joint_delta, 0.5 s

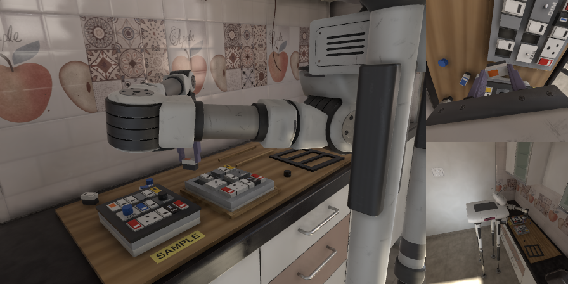R joints -67 96 81 120 80 95 15, 650 47 953, -1 0 -100, -93 -37 1, 44. Torso joints 617. Base. Camera 7 514 1219, 72 -64 -27, -67 -74 -7

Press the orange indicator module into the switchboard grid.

R511468528543539485678486
